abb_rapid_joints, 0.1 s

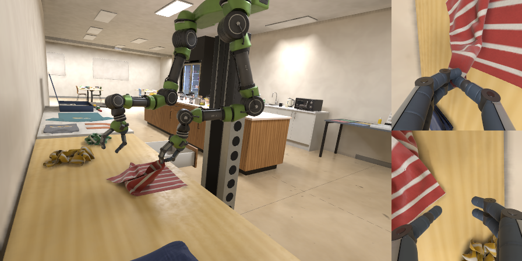R joints -15 13 79 13 -105 15, 560 -61 966, 41 15 -90, 91 -5 41, 50, tips 0 -34 145, 12 33 146, -12 34 147. L joints -22 -27 112 -1 -80 22, 368 145 944, 69 -1 -72, -72 1 -69, 0, tips 0 0 143, 12 -1 145, -12 -5 148. Torso joints 835. Base. Camera 784 1032 1309, -54 -81 -21, -84 54 7
T_ROB_R: MoveAbsJ [-15.2,13.4,78.9,12.7,-104.8,14.9], vmax, fine, tool0;
T_ROB_R: g_MoveTo 50.4;
T_ROB_R: Set_thumb [0.0,-34.1,145.3];
T_ROB_R: Set_index [11.5,33.2,146.4];
T_ROB_R: Set_middle [-11.5,33.6,146.7];
T_ROB_L: MoveAbsJ [-22.1,-27.5,111.6,-1.3,-80.4,21.7], vmax, fine, tool0;
T_ROB_L: g_MoveTo 0.0;
T_ROB_L: Set_thumb [0.0,0.2,143.1];
T_ROB_L: Set_index [11.5,-0.6,144.7];
T_ROB_L: Set_middle [-11.5,-4.5,147.5];
Set_torso [834.7];
Set_base [0.0,0.0,0.0];

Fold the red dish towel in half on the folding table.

T_ROB_R: MoveAbsJ [-17.6,15.7,76.1,6.8,-107.8,6.2], vmax, fine, tool0;
T_ROB_R: g_MoveTo 46.6;
T_ROB_R: Set_thumb [0.0,-31.1,145.3];
T_ROB_R: Set_index [11.5,31.8,146.4];
T_ROB_R: Set_middle [-11.5,31.6,146.7];
T_ROB_L: Set_thumb [0.0,-22.7,127.5];
T_ROB_L: Set_index [11.5,16.2,134.9];
T_ROB_L: Set_middle [-11.5,19.5,133.5];
Set_base [-0.1,-0.1,0.0];
